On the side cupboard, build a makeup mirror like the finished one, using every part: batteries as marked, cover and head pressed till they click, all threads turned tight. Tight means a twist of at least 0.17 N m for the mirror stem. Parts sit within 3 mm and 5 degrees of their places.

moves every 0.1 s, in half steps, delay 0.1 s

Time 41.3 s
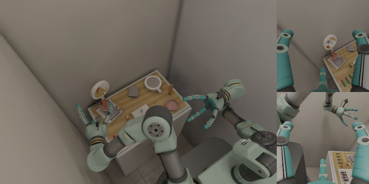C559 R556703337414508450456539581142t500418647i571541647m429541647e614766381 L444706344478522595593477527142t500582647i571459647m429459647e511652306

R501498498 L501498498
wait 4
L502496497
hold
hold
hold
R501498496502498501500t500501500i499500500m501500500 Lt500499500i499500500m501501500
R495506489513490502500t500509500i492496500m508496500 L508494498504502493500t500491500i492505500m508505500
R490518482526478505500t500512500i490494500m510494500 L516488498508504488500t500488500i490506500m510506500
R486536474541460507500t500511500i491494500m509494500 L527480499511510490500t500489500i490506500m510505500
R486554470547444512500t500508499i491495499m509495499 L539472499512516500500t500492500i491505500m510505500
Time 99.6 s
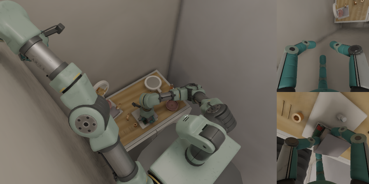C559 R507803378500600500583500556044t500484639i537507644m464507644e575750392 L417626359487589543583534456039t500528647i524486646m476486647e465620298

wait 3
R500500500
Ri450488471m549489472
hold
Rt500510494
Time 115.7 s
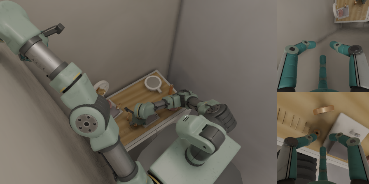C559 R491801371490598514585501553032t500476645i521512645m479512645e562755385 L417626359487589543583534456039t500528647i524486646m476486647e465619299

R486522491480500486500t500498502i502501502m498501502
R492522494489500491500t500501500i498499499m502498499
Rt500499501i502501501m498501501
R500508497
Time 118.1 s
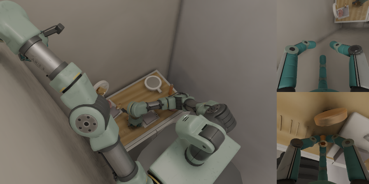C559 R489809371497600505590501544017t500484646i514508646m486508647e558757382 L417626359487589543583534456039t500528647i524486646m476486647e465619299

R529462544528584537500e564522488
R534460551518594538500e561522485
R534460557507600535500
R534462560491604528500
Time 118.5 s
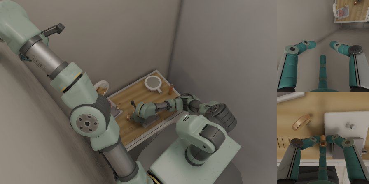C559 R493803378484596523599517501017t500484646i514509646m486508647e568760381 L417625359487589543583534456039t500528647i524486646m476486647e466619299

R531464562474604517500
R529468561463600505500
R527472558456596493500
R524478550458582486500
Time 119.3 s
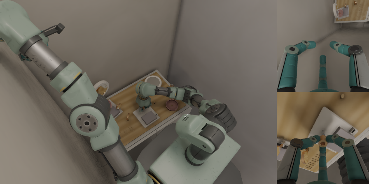C559 R501797394499600501558501418017t500484646i514509646m486508647e570753389 L417626359487589543583534456039t500528647i524486646m476486647e466619299

hold
hold
hold
R501504499500500503500
R503510500
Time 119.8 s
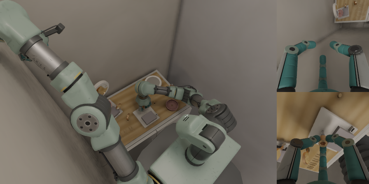C559 R501796395500600500555500417017t500484646i515508646m486508647e569753389 L417626359487589543583534456039t500528647i524486646m476486647e466619299

R503512497i489495495m511493494
R501514499
R501520499
R500528497
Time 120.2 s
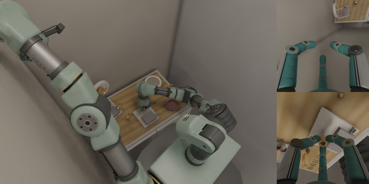C559 R501799395499600500555500417017t500484646i514509646m486508647e570754388 L417626359487589543583534456039t500528647i524486646m476486647e466619299

R500534497
R500538497
R501536496
R500530497
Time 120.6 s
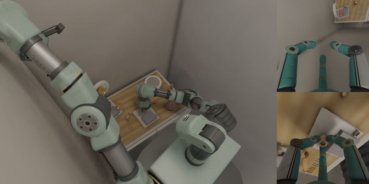C559 R501804395499600500555500417017t500484646i514509646m486508647e570757385 L417626359487589543583534456039t500528647i524486646m476486647e466619299

R501518499501500501500
hold
hold
hold
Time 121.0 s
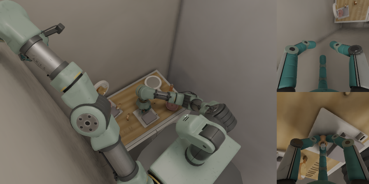C559 R501808395499600500555501417017t500484646i514509646m486508647e571759382 L417626359487589543583534456039t500528647i524486646m476486647e466619299

hold
Rt500504498i495497497m506497497
Rt500499500i499500500m501500500
Rt500498500i501501500m499501500
Rt500497500i502501500m498501500
Rt500497500i503502500m497502500
Rt500496500i504502500m495503500
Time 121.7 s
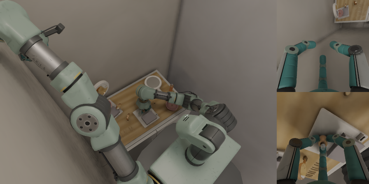C559 R502808395499600500555501417021t500481647i516510647m484509647e571759382 L417626359487589543583534456039t500528647i524486646m476486647e466619299

Rm496502500
Rt500498500
hold
hold
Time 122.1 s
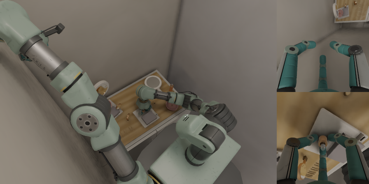C559 R502808395499600500555501417030t500477647i520512647m480511647e571759382 L417626359487589543583534456039t500528647i524486646m476486647e466619299

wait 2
R500486497
R500466497e493492510
R503454497t500492500i507504500m493504500
R506456500t500483500i514508500m486508500
R513470501t500477500i520512500m480512500
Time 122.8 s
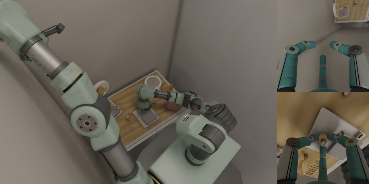C559 R501805395499600500555501417033t500476647i521512647m479512647e571758384 L417626359487589543583534456039t500528647i524486646m476486647e466619299

R520480503t500474500i523513500m477513500
R530488504t500481500i519510500m482511500
R540492506
R551496509m495503499
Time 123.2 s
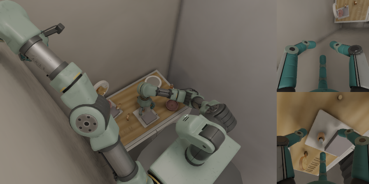C559 R504801395499600500555501417090t500446647i545526647m455526647e573756386 L417626359487589543583534456039t500528647i524486646m476486647e465619299

R558498510499502499500
R566500513e557498500
R571500514
R573502514500502500500
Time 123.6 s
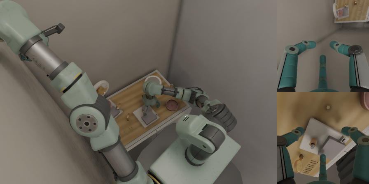C559 R513801397499600500555501416100t500443647i550528647m450529647e582755387 L417626359487589543583534456039t500528647i524486646m476486647e465619299

R575502516
R576504515
R576506515501502499500
R575506513e564490490
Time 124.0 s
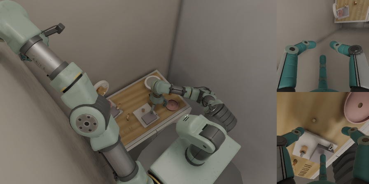C559 R525802400499600500554501416100t500443647i550528647m450529647e593754387 L417626359487589543583534456039t500528647i524486646m476486647e465619299

R575506516e562490486
R573508515499502499500e561490485
R572508513
R569510513
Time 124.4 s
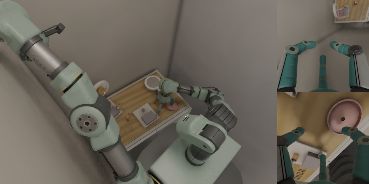C559 R537803403499600500553500415100t500443647i550528647m450529647e605752385 L417626359487589543583534456039t500528647i524486646m476486647e466619299

R562510512501502499500
R554508512
R545508509
R535508507
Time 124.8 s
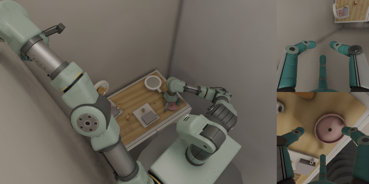C559 R547805405500600500552500415100t500443647i550528647m450529647e614750383 L418626359487589543583534456039t500528647i524486646m476486647e465619299

R525510503
R518508502
R510504499
hold
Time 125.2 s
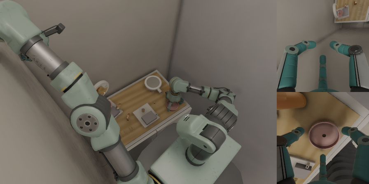C559 R552807406500600500552500415100t500443647i550528647m450529647e618749381 L417626359487589543583534456039t500528647i524486646m476486647e465619299

hold
hold
R500506497500502500500e494512491
R500516494t500505500i497499500m504498500
R500524494i496498500m504497500
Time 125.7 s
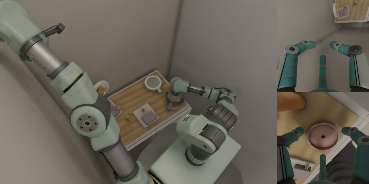C559 R553808407500600500552500415100t500443647i550528647m450529647e618749381 L417626359487589543583534456039t500528647i524486646m476486647e465619299

R500524494m505497500
R500518497i496498500m505497500
R500508497i496498500m505498500
Rt500501500i496498500m504498500
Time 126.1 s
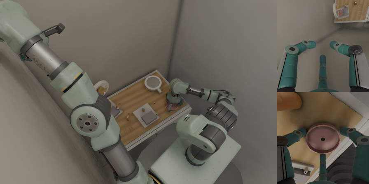C559 R553812406500600500552500414090t500447647i546527647m455526646e617752378 L417626359487589543583534456039t500528647i524486646m476486647e465619299

Rt500503500i496498500m501500500
Rt500504500i500500499
Rt500504500
Rt500501500i497498500m503498500
Rt500505499i490494499m509494499
R496490496503500500500t500510498i484491498m515491498
R484478493508500503500t500511499i484492498m516491498
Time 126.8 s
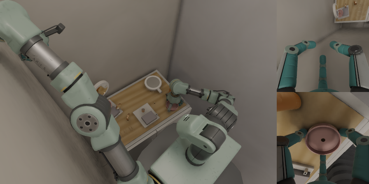C559 R553812406500600500552500414084t500450647i544525646m457525646e617752378 L417626359487589543583534456039t500528647i524486646m476486647e465619299

R462466487518500504500t500511499
R434456478532498507500m515492498e463526494
R401450471538498507500e432544491
R374446464538496507500e398554491
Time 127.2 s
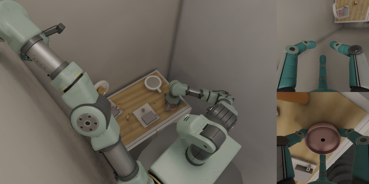C559 R548809405498600508552508415082t500451647i543524646m458524646e615753378 L418626359487589543583534456039t500528647i524486646m476486647e465619299

R356444463527496504500e364550502
R347444462510496501500e339536516
R347450465489496497500e332508535
R354460470470496493500e337472560
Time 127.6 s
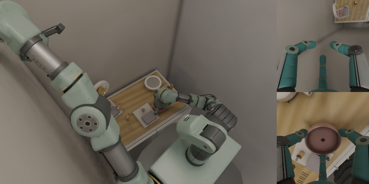C559 R527801400495597524553523418082t500451647i543524646m458524646e597761378 L417626359487589543583534456039t500528647i524486646m476486647e465619299

R377472475462496493500e361458559
R408488481463496491500m516493498
R442500484472498494500
hold
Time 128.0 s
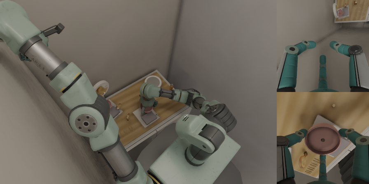C559 R505796396499600507555506417082t500451647i543524646m458524646e574756386 L417626359487589543583533456039t500528647i524486646m476486647e465620299

R489500494
hold
hold
hold
